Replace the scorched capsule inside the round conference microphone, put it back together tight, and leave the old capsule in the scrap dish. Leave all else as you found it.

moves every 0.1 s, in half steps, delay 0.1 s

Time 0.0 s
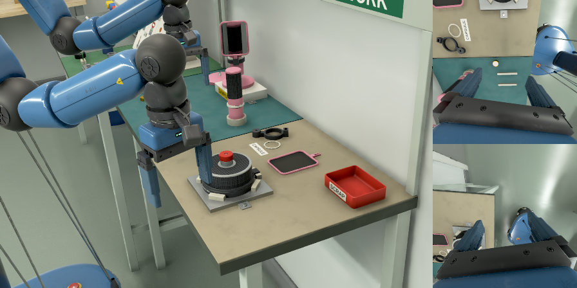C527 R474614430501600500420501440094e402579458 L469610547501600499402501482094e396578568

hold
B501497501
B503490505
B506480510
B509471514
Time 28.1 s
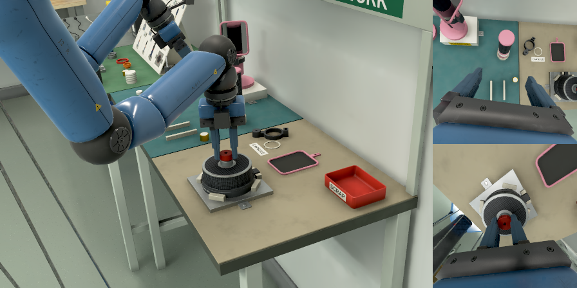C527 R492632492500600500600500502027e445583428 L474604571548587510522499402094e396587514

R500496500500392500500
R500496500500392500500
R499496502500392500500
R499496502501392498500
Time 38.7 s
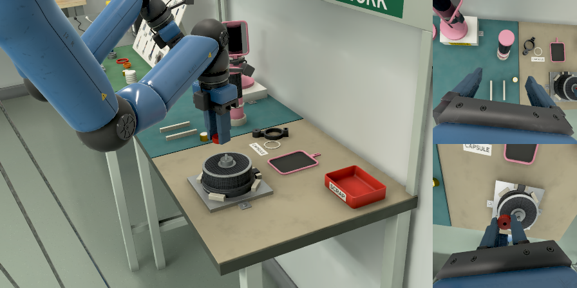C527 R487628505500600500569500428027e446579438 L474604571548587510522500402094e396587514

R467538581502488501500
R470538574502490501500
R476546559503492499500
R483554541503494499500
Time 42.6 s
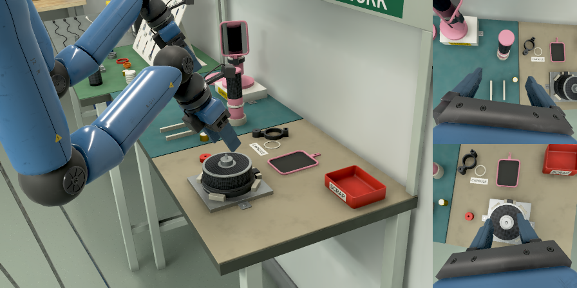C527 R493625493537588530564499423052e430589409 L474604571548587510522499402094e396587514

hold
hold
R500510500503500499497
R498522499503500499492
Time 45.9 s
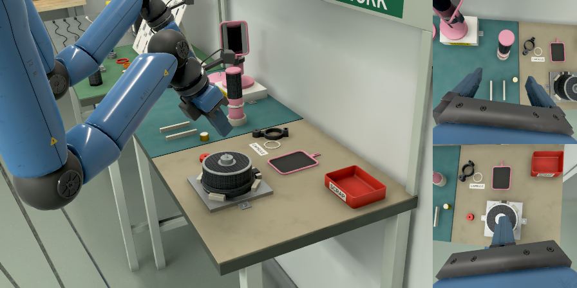C527 R493616488539588529559500419007e429589407 L474604571548587510522499402094e396587514

R497540523498506499540
R496534520498506499530
R498522516
R499510508
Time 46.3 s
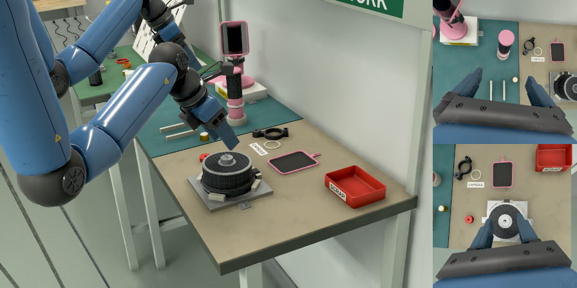C527 R493624493540588526556499417052e430589409 L474604571548587510522499402094e396587514

hold
R499500497
hold
R500502500499500502497
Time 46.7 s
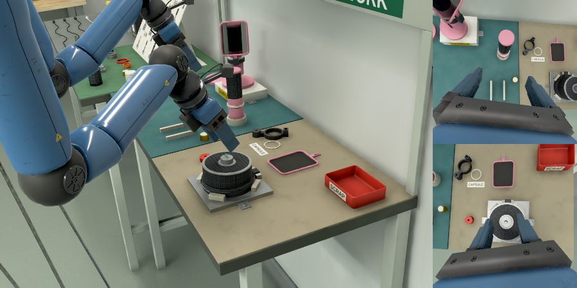C527 R493624493540588527556500417052e430589409 L474604571548587510522499402094e396587514

R500510500
R500520500
R500532500500502500500
R500538500502502501492
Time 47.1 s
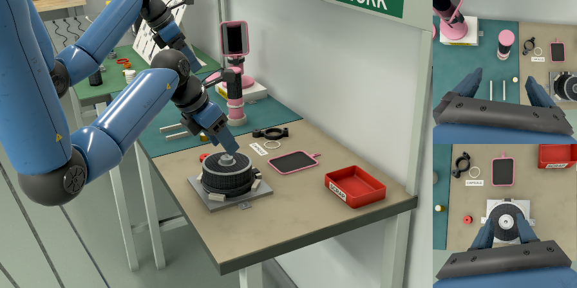C527 R493627493540588526556500417049e430589409 L474604571548587510522499402094e396587514

R500532500
R500522500
R500510500
R500502500
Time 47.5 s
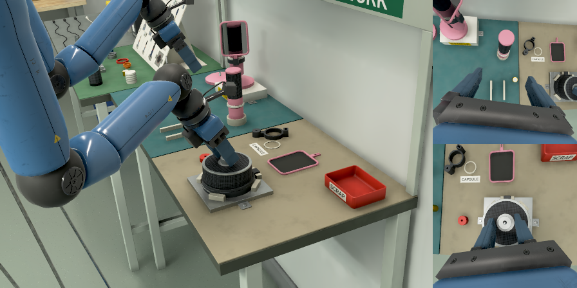C527 R493634493539588526555501416041e429589409 L474604571548587510522499402094e396587514

hold
R500500500500500500460
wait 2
R500500500
hold
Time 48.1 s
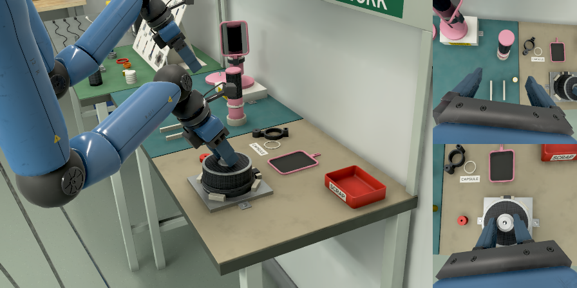C527 R493634493539588527555501417026e429589409 L474604571548587510522499402094e396587514

hold
hold
hold
R500488500
R500472500
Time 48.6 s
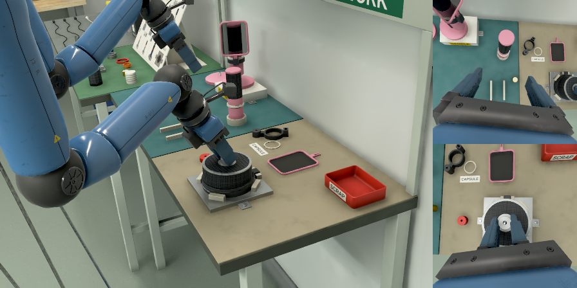C527 R493634493539588526555501417026e429589409 L474604571548587510522499402094e396587514

R500452500
R501436498
R502424496
R503422488498502499500
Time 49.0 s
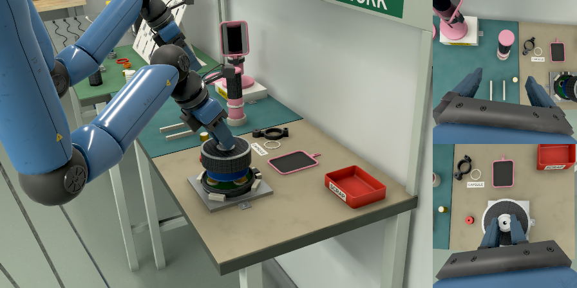C527 R493622493539588527555501417025e430589410 L474604571548587510522499402094e396587514

R504444463500506500500
R506474438500510500500
R507506425500512500500
R507530419499512502500
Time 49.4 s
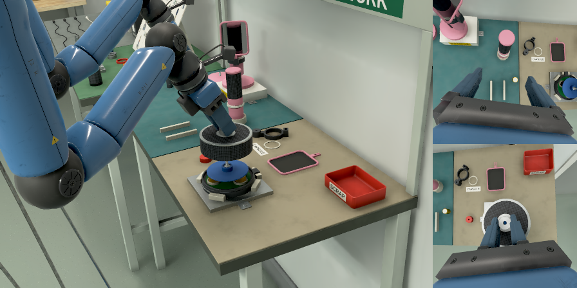C527 R494612483541588525551501414025e429589408 L474604571548587510522499402094e396587514

R509542415498514499500
R509544415498514499500
R507544421500512500500
R506544427500512500500
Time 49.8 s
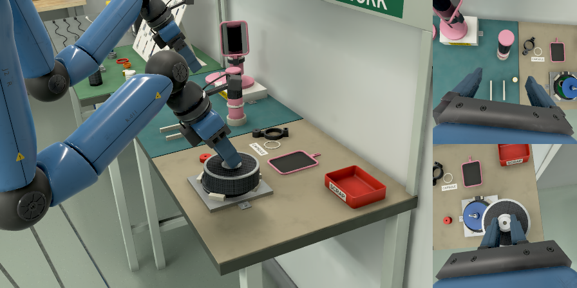C527 R496622464542588520542501409025e420589396 L474604571548587510522499402094e396587514

R504550443498508499500
R502556462498506499500
R501556481
R500550496
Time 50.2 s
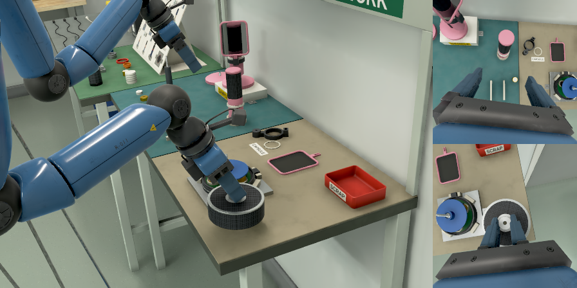C527 R497633453543588517536500407025e413587390 L474604571548587510522499402094e396587514

R499536502
R499520502
R500508500
R500502500500500500527
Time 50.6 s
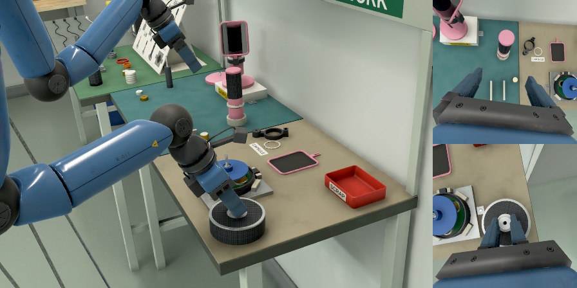C527 R497641453544588517536500407025e412587390 L474604571548587510522499402094e396587514

hold
hold
hold
hold
hold
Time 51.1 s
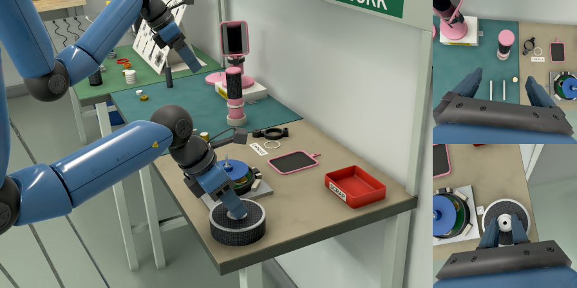C527 R497641453544588517536500407036e412587390 L474604571548587510522499402094e396587514

hold
hold
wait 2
R500488500
R499474502
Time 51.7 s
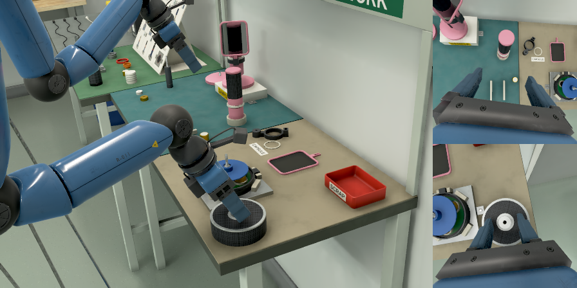C527 R497640453544588517536500407052e412587390 L474604571548587510522499402094e396587514

R498460510
R497452523501500498497
R497462544
R493476564
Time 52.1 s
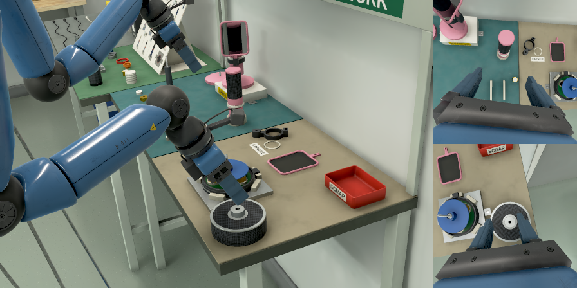C527 R496631457544588517536500407052e413588390 L474604571548587510522499402094e396587514

R493482579500498500500
R493484590503498499495
R491484591503498499500
R490486587
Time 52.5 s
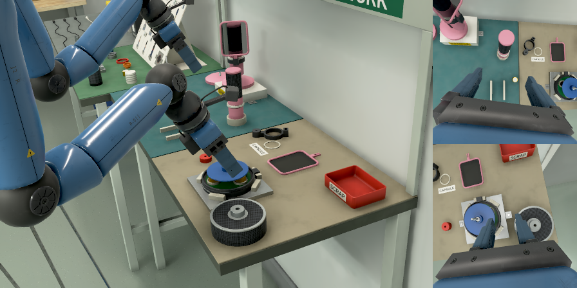C527 R495627478545587518537500407044e425589401 L474604571548587510522499402094e396587514

R492500579
R494518567501498498500
R496540542
R497552518502500501497
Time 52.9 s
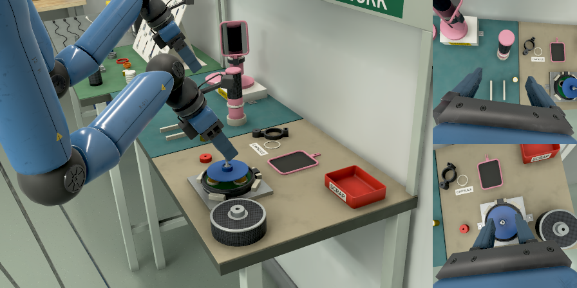C527 R493631492546587518538500407044e430589411 L474604571548587510522499402094e396587514

R500544504502500501500
R500528500
R499514497
R500504500
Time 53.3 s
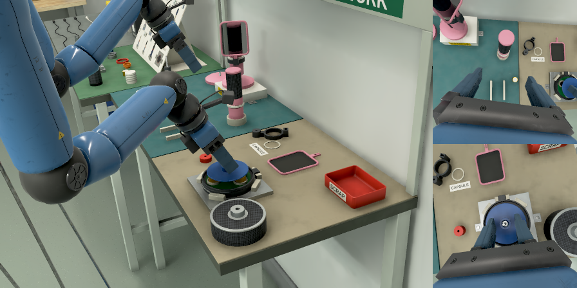C527 R493638493545587519538501407041e430589411 L474604571548587510522499402094e396587514

R500500500
R500500500500500500460
hold
hold
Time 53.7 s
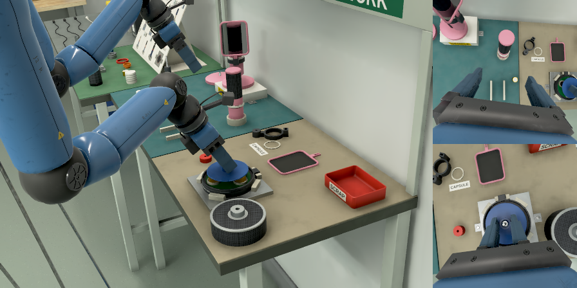C527 R493639493545587519538501407024e430589411 L474604571548587510522499402094e396587514

hold
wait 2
R500486500
R500468500
R500446500
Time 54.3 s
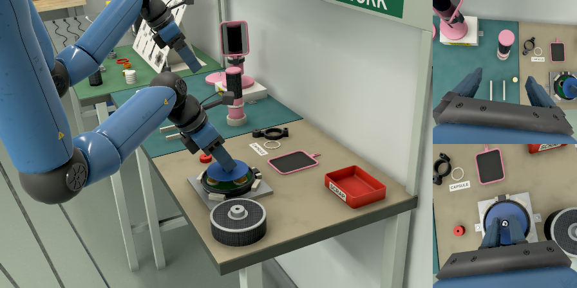C527 R493637493545587519538501407023e430589411 L474604571548587510522499402094e396587514

R502434496
R512438487
R527450476500502500500
R546472462500504500500
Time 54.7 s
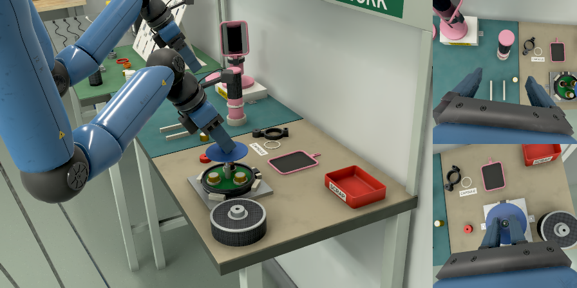C527 R494625492545587519538501407023e430588411 L474604571548587510522499402094e396587514

R560496449
R568518439498504499500
R573534437
R567552441501504498500
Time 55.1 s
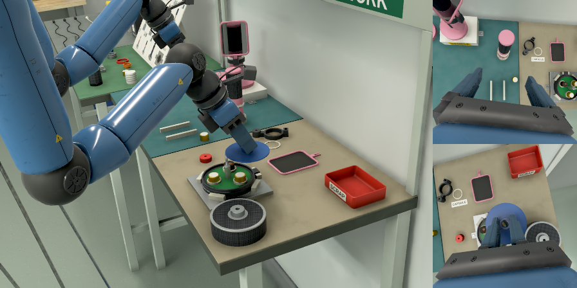C527 R509624479546587517535500406023e432589409 L474604571548587510522499402094e396587514

R561566447501504498500
R551568454500504500500
R544562462500504500500
R528558475
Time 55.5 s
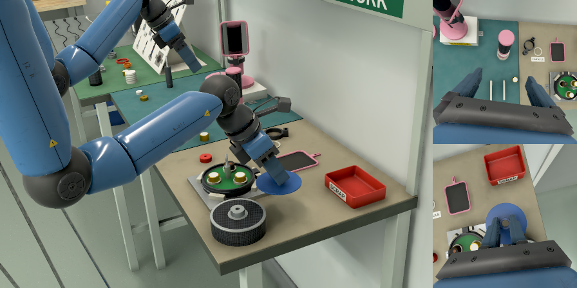C527 R522638468546587517532501405023e433589408 L474604571548587510522499402094e396587514

R513556488
R503542497
R500524500
R499510502
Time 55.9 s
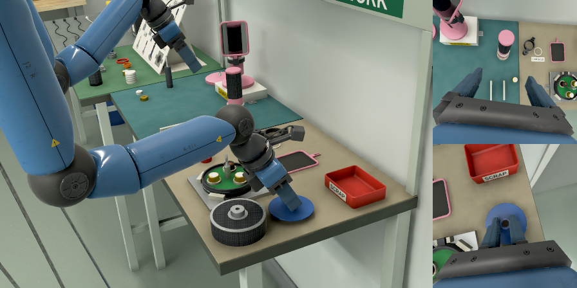C527 R525648465546587516532501405023e434588408 L474604571548587510522499402094e396587514

R498504499500500500528
hold
hold
hold
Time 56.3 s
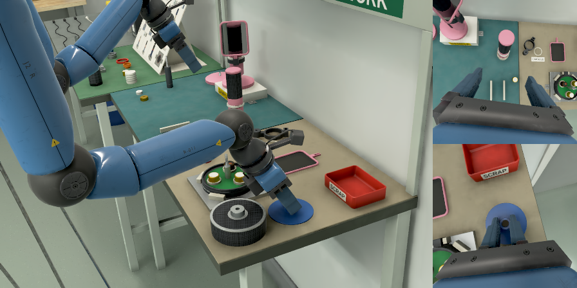C527 R525649465547587516532501405023e434588408 L474604571548587510522499402094e396587514

hold
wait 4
R500498500
R501498503
hold
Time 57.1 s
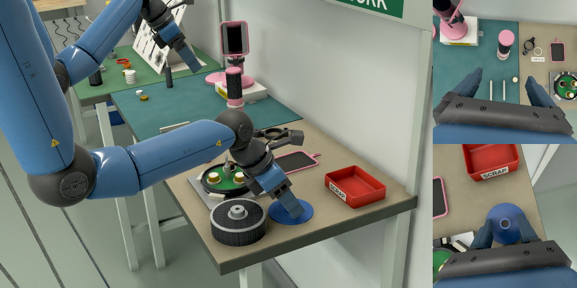C527 R525649465547587516532501405051e434588408 L474604571548587510522499402094e396587514

R500498500
hold
hold
R498486499 L500510496500502500497
R497468501502504501500 L502522490500502500489
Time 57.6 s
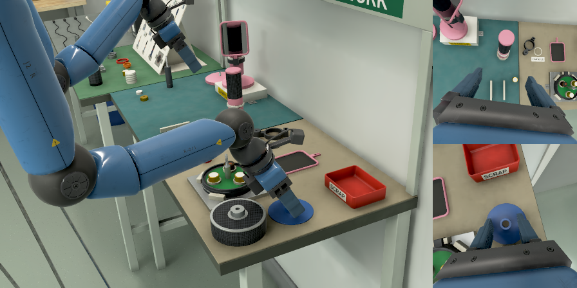C527 R525649466547587516532501405051e434588408 L474604571548587510522499402094e396587514

R495454507511520505500 L506536481500504500500
R491446511524538510497 L506550474500506500479
R484456517536560519500 L507564468500508500500
R480470522546578525500 L508574464500510500489
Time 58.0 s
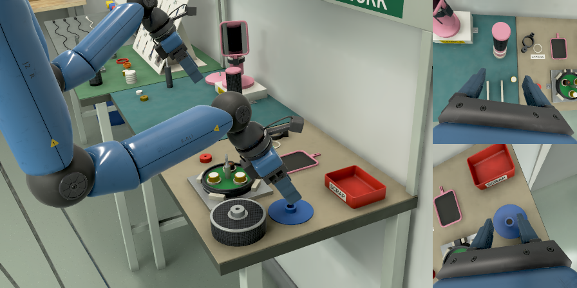C527 R524640467546587517517511402051e433588408 L475612567548587509519499402073e393588510

R479474524550586527500 L509578463500510500500
R479474526549588529500 L509576463500510500493
R479474526548588530500 L507564466502510501500
R479476526547590532497 L505552472500508500497
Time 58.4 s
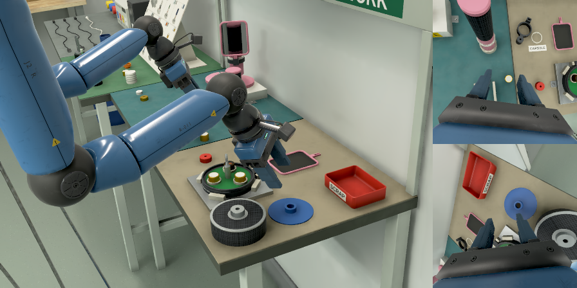C527 R519633472541589522452541422048e434588409 L477629559548588505511500401055e389589505

R479474524547590534500 L504538480
R479474526544590535500 L503524488500502500500
R479476526541590538500 L500510494
R479478524541590538497
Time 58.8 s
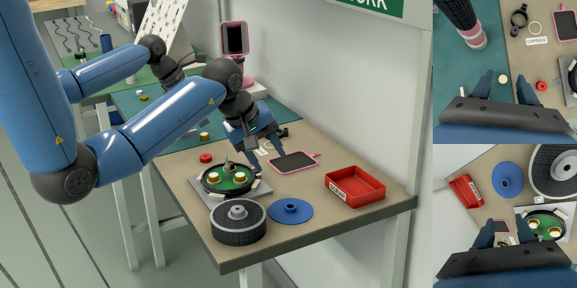C527 R514628478535590528409539489045e435588410 L478638555548588503507500400052e387589504

R478482523541590538500 L500500500
R477484525537590541500
R479486526536590543500
R479490524535590542497
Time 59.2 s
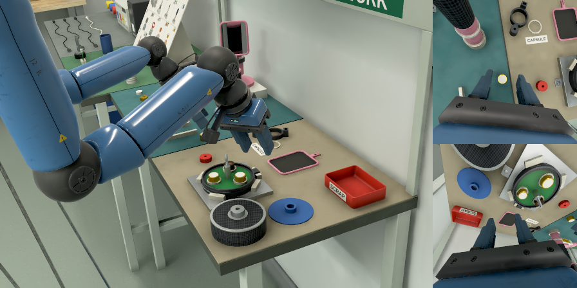C527 R509623484528590534425498566042e436588411 L478639554548588503507500400052e387589504

R478494523531590545500
R479496526531590545500
R479500526530590547500
R479500524530590549497
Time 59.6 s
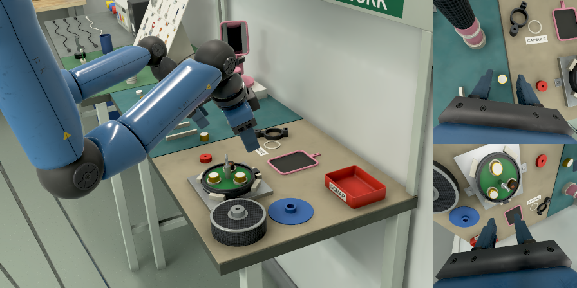C527 R505622489523590538481466592039e436588412 L478639554548588503507500400052e387589504

R479500526527590550500
R477502525525588551500
R478500523524588553500
R479500524524588553497
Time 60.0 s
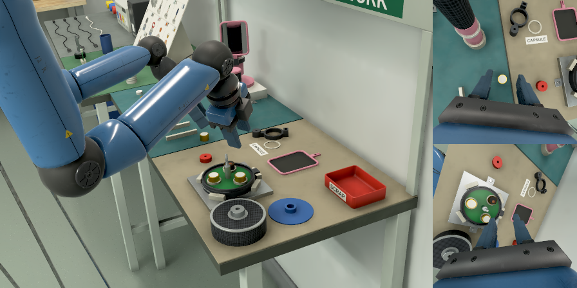C527 R500622495516589543556456570036e436588413 L478639554548588503507500400052e387589504

R479502524521588554500
R479506524517584552500
R483524521514570545500
R488544514512552535500
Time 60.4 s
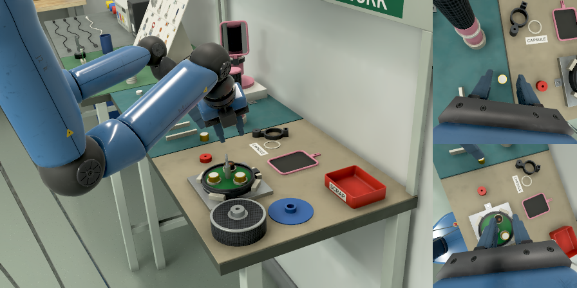C527 R495623500511587548598482510033e436588414 L478639554548588503507500400052e387589504

R493544506507528520500
R497532501501510507500
R498518499
hold
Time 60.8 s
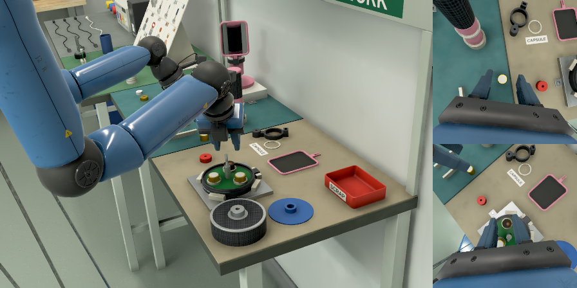C527 R493632502508586550599500485033e436588413 L478639554548588503507500400052e387589504

hold
hold
R500508500
R501520498
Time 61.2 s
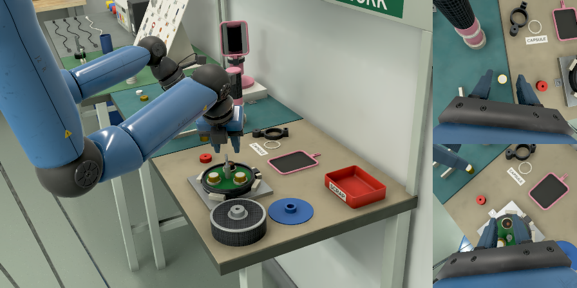C527 R493633502508586550599499485033e436588413 L478639554548588503507500400052e387589504

R501532498
R501538498
R500532500
R500520500
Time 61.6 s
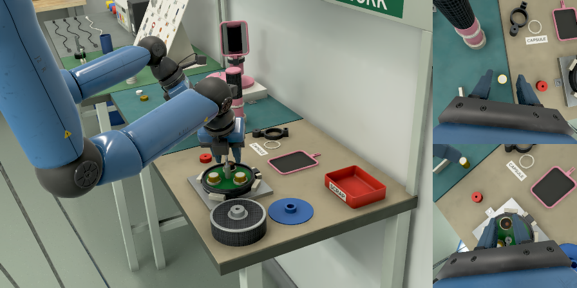C527 R493640502508586550599500485033e435588413 L478639554548588503507500400052e387589504

R500508500502498501500
hold
R500500500500500500500
R500500500500500500466
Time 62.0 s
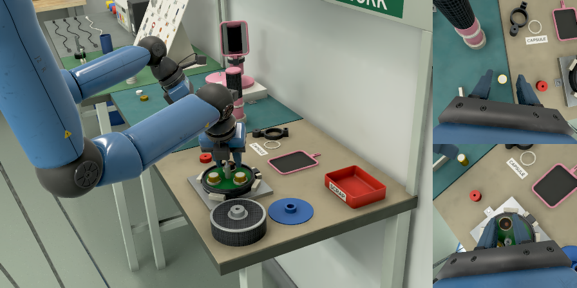C527 R493642502507586551599500485033e436588413 L478639554548588503507500400052e387589504

hold
hold
R500500500
hold
hold
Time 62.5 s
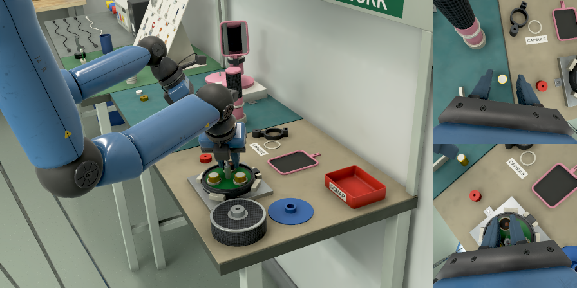C527 R494642502507586551599500486023e436588413 L478639554548588503507500400052e387589504

R500486500
R500470500
R508456497498502499500
R520450493498506499500
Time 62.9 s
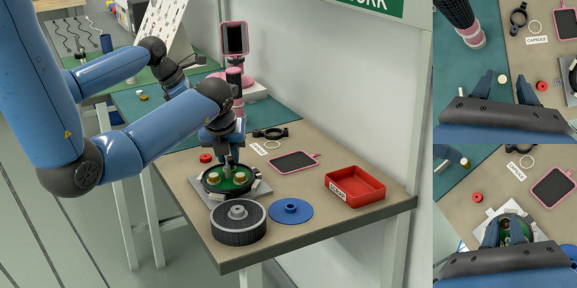C527 R494636502508586550599500485023e436588413 L478639554548588503507500400052e387589504

R542466487499512502500
R561488482497518501500
R582504475497522501500
R595508469497526501500
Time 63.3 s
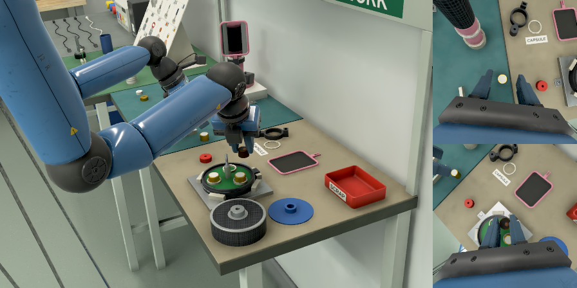C527 R507632498513587548596501472023e441587416 L478639554548588503507500400052e387589504

R600508467498528499500
R602508468499528497500
R602510468499528497500
R600510467501530498500
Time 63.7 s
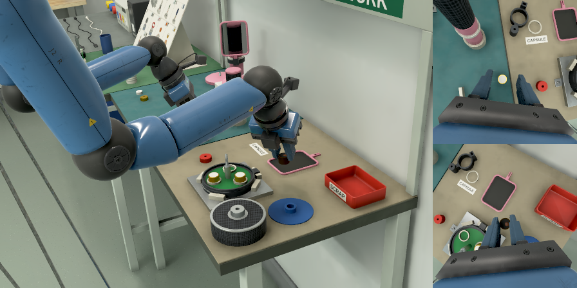C527 R527634492522587544589500455023e448585419 L478639554548588503507500400052e387589504

R600508467501530498500
R600508467501528498500
R589506472501524498500
R575506475502520496500
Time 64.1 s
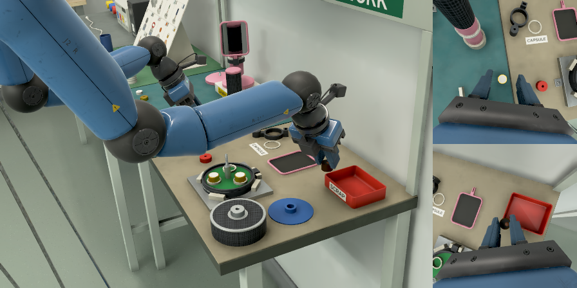C527 R552636484532587538576500435023e463578423 L478639554548588503507500400052e387589504

R552504483502516496500
R532500489503510499500
R515498495
R505500498500502500500
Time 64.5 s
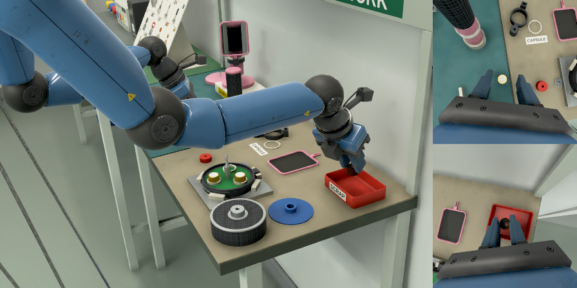C527 R560637481536586537571500429023e468576423 L478639554548588503507500400052e387589504

R500500500
hold
hold
hold
R501510498
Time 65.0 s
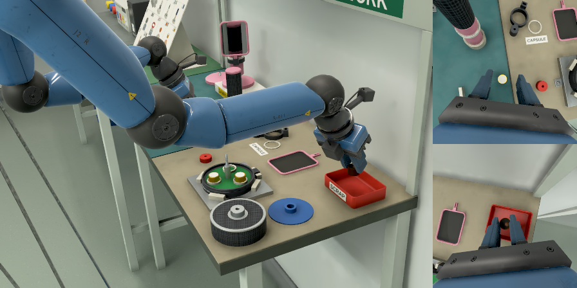C527 R560637481537586536570500429023e468575424 L478639554548588503507500400052e387589504

R502524496
R502534494
R500540494
R500532496
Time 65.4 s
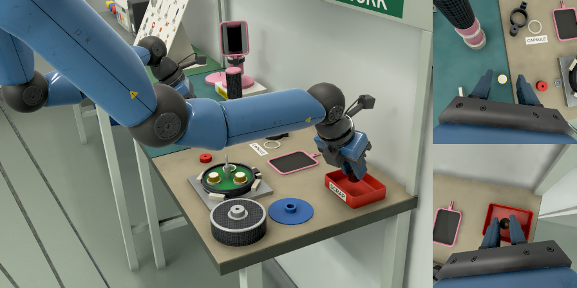C527 R561643480536586536570500429023e470574424 L478639554548588503507500400052e387589504

R501520498
R500508500
R498502499500500500515
hold
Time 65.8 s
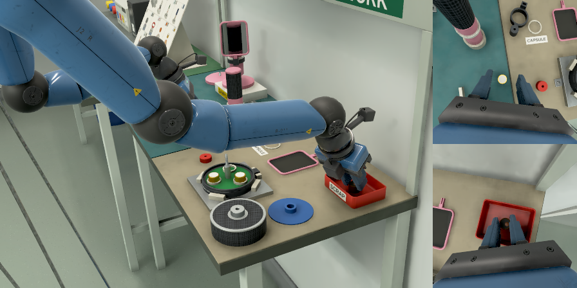C527 R561647480536586536570500429023e471574424 L478639554548588503507500400052e387589504

R500498500
hold
hold
hold
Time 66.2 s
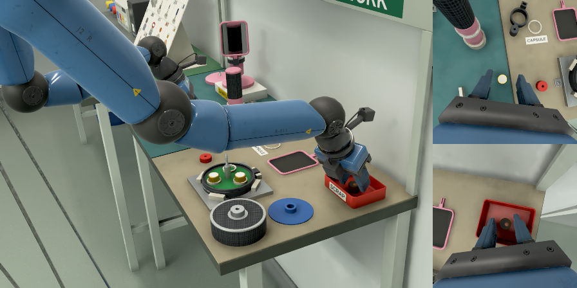C527 R561647480536586536570500429038e471574424 L478639554548588503507500400052e387589504

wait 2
R500486500 L499508502501500498497
R500470500498498499500 L499520502
R496450498493490495500 L499532502
R493438497489478489500 L499538502500502500492
